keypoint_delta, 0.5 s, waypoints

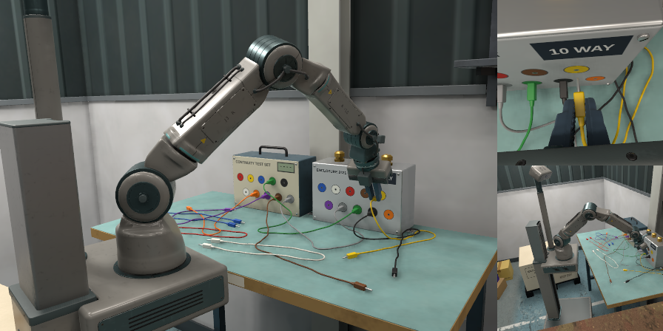R 356 323 1208, 30 87 40, 79 1 -61, 11. Base. Camera 450, -1 18 98, 100 4 0

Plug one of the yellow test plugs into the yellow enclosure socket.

R508501513510500493493499505 B500500500
